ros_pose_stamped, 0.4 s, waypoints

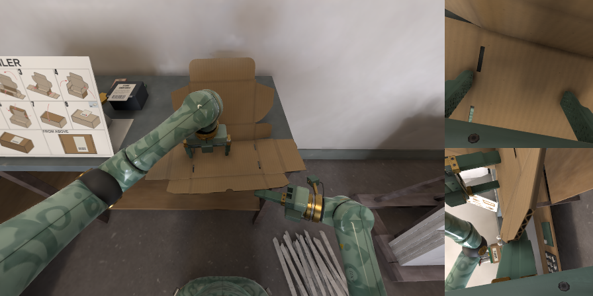R 379 -105 13, 38 89 -25, 3 -28 -96, 0. L 519 46 16, 13 1 -99, 9 -100 0, 110. Base. Head 0 52. Camera 183 0 466, 62 0 -78, 0 -100 0
right_pose: {position: {x: 0.3793, y: -0.1047, z: 0.0132}, orientation: {x: -0.782, y: 0.105, z: -0.162, w: 0.593}}
right_gripper: {position: 0.0000}
left_pose: {position: {x: 0.5194, y: 0.0457, z: 0.0160}, orientation: {x: -0.997, y: -0.044, z: -0.063, w: 0.003}}
left_gripper: {position: 0.1097}
base: {forward: 0.0000, left: 0.0000, turn_left: 0.000}
head: {pan: 0.000, tilt: 0.901}

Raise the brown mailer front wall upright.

right_pose: {position: {x: 0.4102, y: -0.1001, z: 0.0539}, orientation: {x: -0.847, y: 0.055, z: -0.135, w: 0.511}}
left_pose: {position: {x: 0.5182, y: 0.0452, z: 0.0077}, orientation: {x: -0.997, y: -0.041, z: -0.060, w: 0.004}}
left_gripper: {position: 0.1100}
base: {forward: 0.0001, left: 0.0000, turn_left: 0.000}
head: {pan: -0.001, tilt: 0.901}
